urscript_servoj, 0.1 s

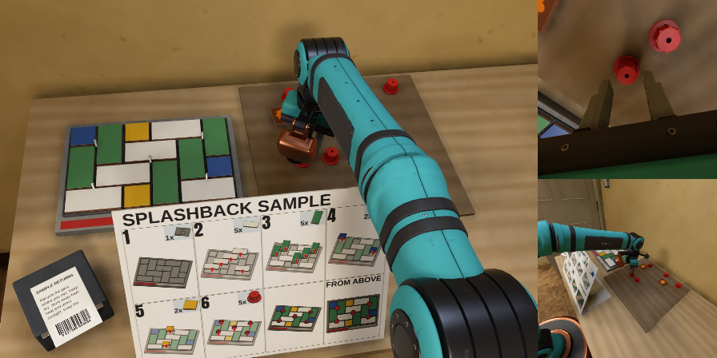R joints 9 9 99 0 72 -150, 726 -111 65, 0 0 -100, -64 -77 0, 36. Base. Camera 111 231 884, 54 -24 -81, -32 -95 6
servoj([0.1656, 0.1535, 1.7359, 0.0021, 1.2479, -2.6181])
rq_move(171)
set_base([0.000, 0.000, 0.0000])

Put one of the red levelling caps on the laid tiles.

servoj([0.1647, 0.1542, 1.7391, 0.0022, 1.2439, -2.6171])
set_base([0.000, 0.000, 0.0002])
